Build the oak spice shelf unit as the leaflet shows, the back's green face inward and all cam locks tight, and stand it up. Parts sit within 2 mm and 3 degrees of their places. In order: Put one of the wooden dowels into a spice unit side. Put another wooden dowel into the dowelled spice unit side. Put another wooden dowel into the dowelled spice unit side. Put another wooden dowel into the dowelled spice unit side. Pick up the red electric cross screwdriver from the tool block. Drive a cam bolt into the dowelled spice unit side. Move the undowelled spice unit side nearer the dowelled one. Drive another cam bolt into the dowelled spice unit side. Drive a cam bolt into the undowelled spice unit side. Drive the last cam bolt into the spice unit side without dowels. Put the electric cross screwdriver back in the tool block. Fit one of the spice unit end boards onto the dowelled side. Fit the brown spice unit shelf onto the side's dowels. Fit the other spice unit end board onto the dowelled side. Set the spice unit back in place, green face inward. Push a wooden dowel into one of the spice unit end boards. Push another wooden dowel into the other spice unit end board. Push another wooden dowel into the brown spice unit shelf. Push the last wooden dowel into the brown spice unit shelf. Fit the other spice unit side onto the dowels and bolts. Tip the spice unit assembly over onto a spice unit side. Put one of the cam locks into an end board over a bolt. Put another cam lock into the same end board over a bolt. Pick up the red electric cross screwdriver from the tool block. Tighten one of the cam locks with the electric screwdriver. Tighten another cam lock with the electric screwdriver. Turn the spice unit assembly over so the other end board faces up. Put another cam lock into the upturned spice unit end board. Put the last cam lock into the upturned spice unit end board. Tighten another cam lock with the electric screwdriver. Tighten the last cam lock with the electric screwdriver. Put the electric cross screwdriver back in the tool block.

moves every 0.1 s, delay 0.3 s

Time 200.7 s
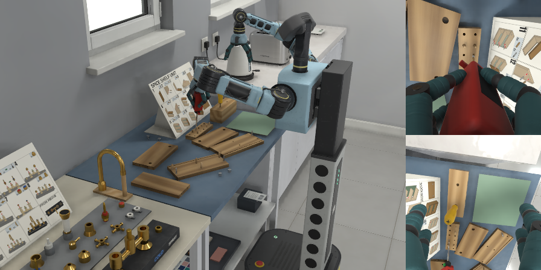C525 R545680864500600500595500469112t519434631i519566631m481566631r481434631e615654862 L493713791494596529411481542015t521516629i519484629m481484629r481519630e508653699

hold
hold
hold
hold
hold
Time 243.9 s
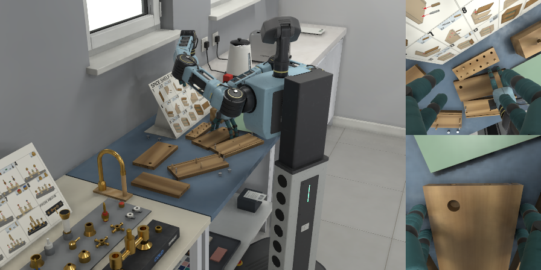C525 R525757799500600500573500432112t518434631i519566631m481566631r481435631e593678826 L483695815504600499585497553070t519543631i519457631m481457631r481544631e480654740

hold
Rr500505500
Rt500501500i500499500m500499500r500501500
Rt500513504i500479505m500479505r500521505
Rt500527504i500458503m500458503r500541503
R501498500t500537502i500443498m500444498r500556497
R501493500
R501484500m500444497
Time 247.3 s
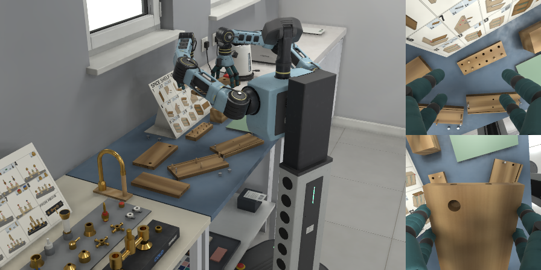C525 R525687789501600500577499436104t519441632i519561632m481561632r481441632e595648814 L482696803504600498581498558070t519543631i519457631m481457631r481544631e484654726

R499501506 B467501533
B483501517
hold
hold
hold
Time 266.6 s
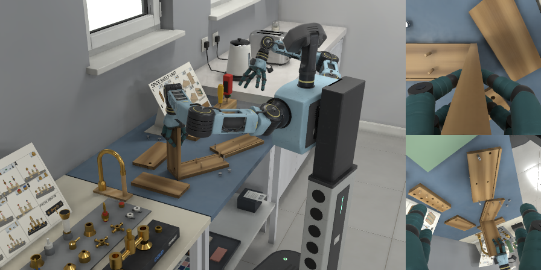C525 R558698807465583456556480419112t519434631i519566631m481566632r481434632e648672813 L470720697500600501412501453009t519511630i519486630m481487630r481512630e497665625

hold
L500499499500500500500
hold
hold
L501499499
hold
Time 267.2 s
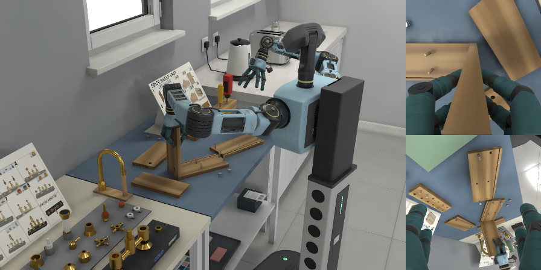C525 R557698807465583456556480419112t519434631i519566631m481566632r481434632e648672813 L470720697501600501412501453009t519511630i519486630m481487630r481512630e497665625

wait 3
L501499499500500500500t500479489i500531482m500531482r500471482
Lt500493497i500510496m500510496r500491496
Lt500501500i500499500m500499500r500501500
Lt500503500i500497500m500497500r500503500
Lt500506500i500495500m500495500r500505500
Lt500508500i500493500m500493500r500507500
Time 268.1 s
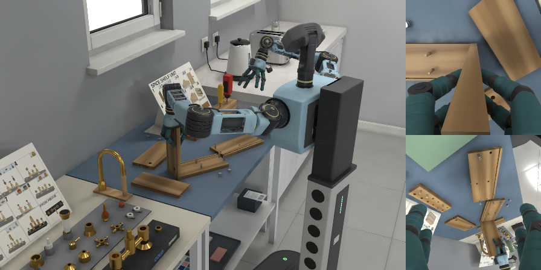C525 R557698807466583456556480419112t519434631i519566631m481566632r481434632e648672813 L470720697501600501412502453011t519512631i519485631m481486631r481513630e497665625

Li500495500m500495500
Li500498500m500498500
Lt500501500
L501501500500499500500i500501500
L502496500
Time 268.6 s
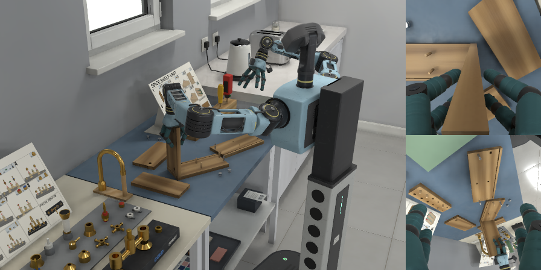C525 R557698807466583456556480419112t519434631i519566631m481566632r481434632e648672813 L470720697501600501412501453027t519521631i519478631m481478631r481520631e497665625

L502478500
L502457499
L502443499
L501441499
L501452500
L501465500
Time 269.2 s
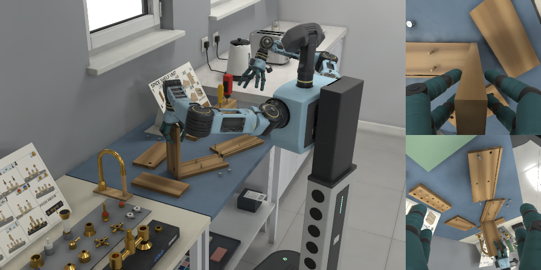C525 R557698807466583456556480419112t519434631i519566631m481566632r481434632e648672813 L470714697501600501412502452026t519521631i519479631m481479631r481521631e497664625

L501480499
L501491499
hold
hold
hold
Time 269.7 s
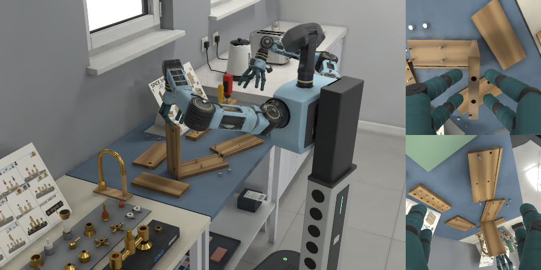C525 R557698807466583456556480419112t519434631i519566631m481566632r481434632e648672813 L470695697501600502412502452026t519521631i519479631m481479631r481521631e497659627

hold
hold
L501500499
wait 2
L499496497500504500500t500508500i500492500m500492500r500508500
L497491494500510500500t500520500i500480500m500480500r500520500
L494482490500520500500t500530500i500469500m500470500r500531500e502494500
L491476486500528500500t500530500i500467500m500468500r500533500
L488474482500534501500t500521500
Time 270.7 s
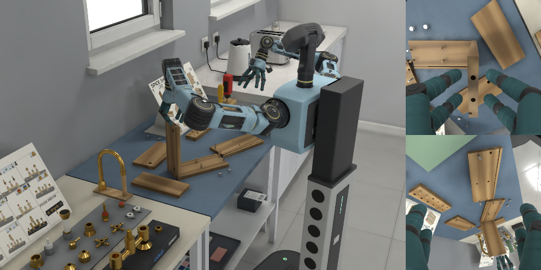C525 R557698807466583456556480419112t519434631i519566631m481566632r481434632e648672813 L470694697501600501411502454033t519525631i519476631m481476631r481524631e497659627

L486477478500537501500m500487499
L483486474500539501500i500495499
L482497473499540501500
L484511476499540501500
L488523482499540501500
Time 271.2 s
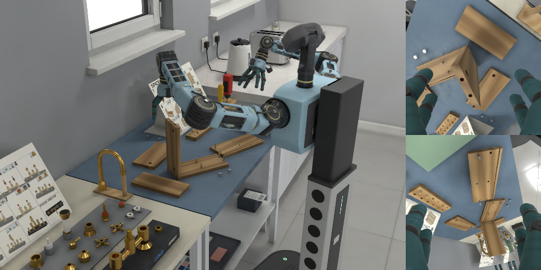C525 R557698807465583456556480419112t519434631i519566631m481566632r481434632e648672813 L465685690501600501400501497103t519560631i519441631m481442631r481559631e498657627

L493532488500540501500
L496537493500540501500
L498540494500540501500
L498541495500540501500
L498541495500540501500
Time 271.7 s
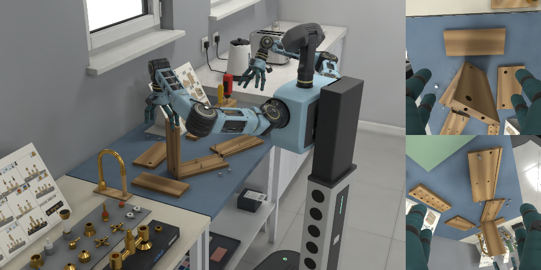C525 R557698807466583456556480419112t519434631i519566631m481566632r481434632e648672813 L459692682501600500415501553104t519560631i519440631m481440631r481560631e499662622

L497541495500540500500e504509492
L497541494500540500500
L497540494501540500500
L498541494501540501500
L498541494501540501500
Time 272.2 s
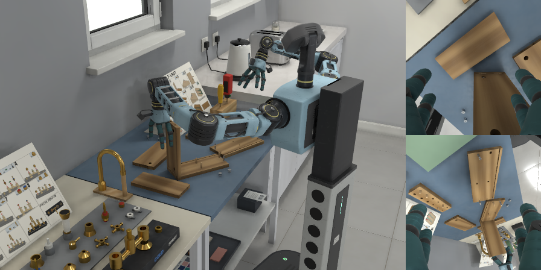C525 R557698807466583456556480419112t519434631i519566631m481566632r481434632e648672813 L458710680500600499460501592104t519560631i519440631m481440631r481560631e500668618

L498540495501540501500
L498540495501539500500
L498538496500532500500
L499536496500523501500
L500532498500513501500
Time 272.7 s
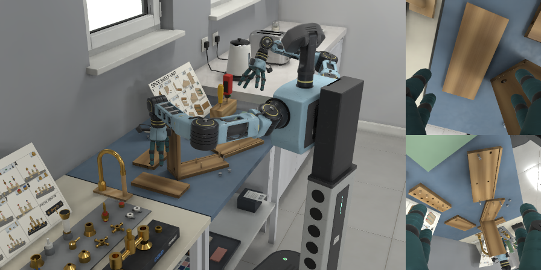C525 R557698807466583456556480419112t519434631i519566631m481566632r481434632e648672813 L456728678500600500518500598104t519560631i519440631m481440631r481560631e502672616

L501526499501506501500
L501517499
hold
hold
hold
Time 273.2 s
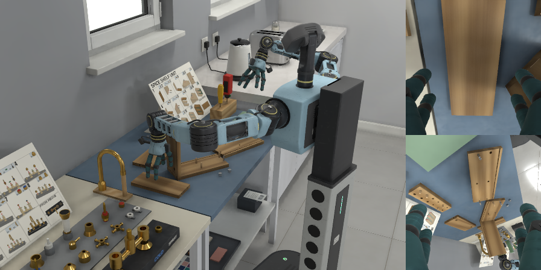C525 R557698807466583456556480419112t519434631i519566631m481566632r481434632e648672813 L456742677500600500544500590104t519560631i519440631m481440631r481560631e501675616

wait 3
L501499500
hold
hold
L501505500
L501513500
L501522499
L500526498
L500525498
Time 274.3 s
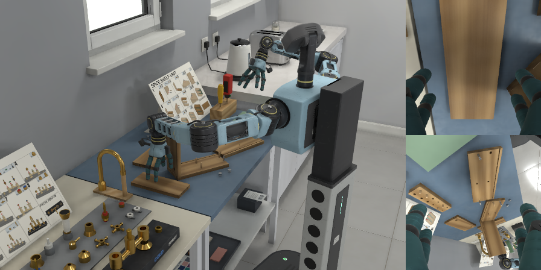C525 R557698807466583456556480419112t519434631i519566631m481566632r481434632e648672813 L456744677499600501544500590104t519560631i519440631m481440631r481560631e501675616

L501521499
L501517499
L501513499
L501509499
hold
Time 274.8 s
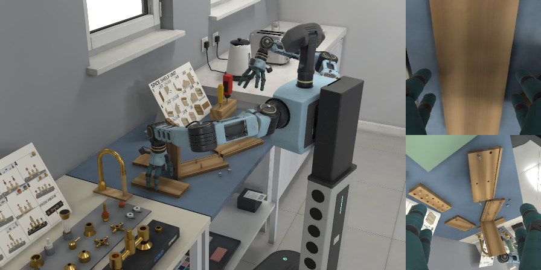C525 R557698807466583456556480419112t519434631i519566631m481566632r481434632e648672813 L456754677500600500544500590104t519560631i519440631m481440631r481560631e500676618

hold
hold
hold
Lt500496500i500506500m500505500r500495500
hold
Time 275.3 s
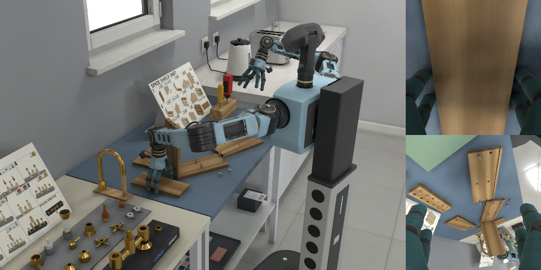C525 R557698807466583456556480419112t519434631i519566631m481566632r481434632e648672813 L456757677500600500544500590104t519560631i519440631m481440631r481560631e500677619

Lt500496500m500505500
Lt500496500i500505500m500505500r500496500
Lt500496500i500501500m500500501r500495500
Lt500495501i500509502m500509502r500491502
Lt500482502i500530501m500530501r500471501
Lt500470500i500550494m500550494r500453495
L501495500t500465498i500555490m500555490r500447491
L501488500
L501476500
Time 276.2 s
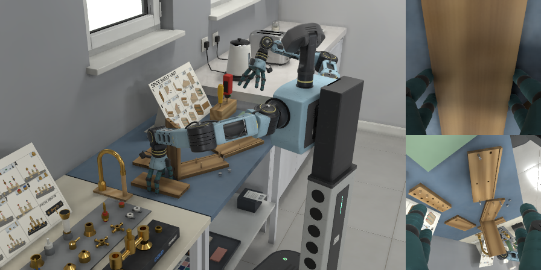C525 R557698807466583456556480419112t519434631i519566631m481566632r481434632e648672813 L456757677500600500544500590090t519553632i519447631m481447632r481553632e500677619

L501462500
L501449499
L501439500
L501434499
L502432500
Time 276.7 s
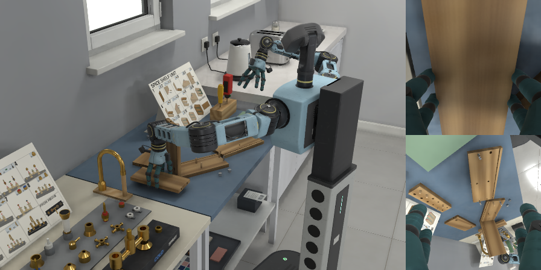C525 R557698807466583456556480419112t519434631i519566631m481566632r481434632e648672813 L456749677499600501544500590089t519552632i519447632m481447632r481552632e501676617

L502431500
L502431500
L501431500e495483510
L501431500e494480512
L501434500
